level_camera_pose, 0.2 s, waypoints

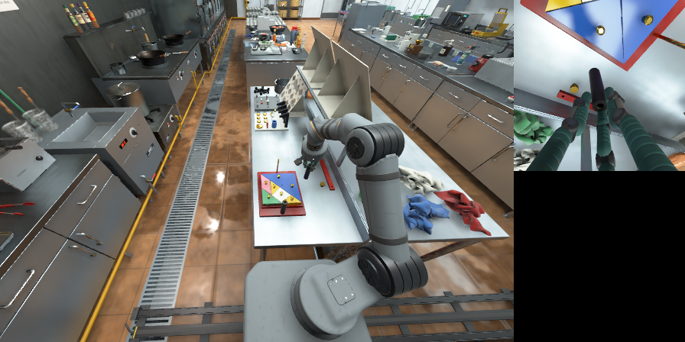R 269 634 596, 18 94 28, -97 12 22, 27. Base. Camera 1636, 0 75 66, 100 0 0
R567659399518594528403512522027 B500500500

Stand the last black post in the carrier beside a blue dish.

R552652398521595524408511538012
